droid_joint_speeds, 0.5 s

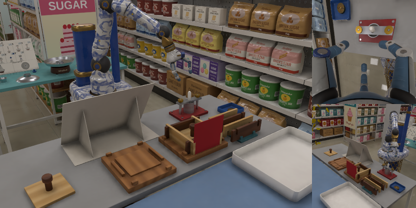R joints -45 7 -1 115 1 34 163, 403 328 211, 30 29 -91, -44 -80 -40, 80, tips 0 -48 146, 42 24 146, -41 24 146. Torso joints 508. Base. Camera 1561 -616 700, -76 51 -41, 56 83 -1

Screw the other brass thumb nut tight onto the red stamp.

done
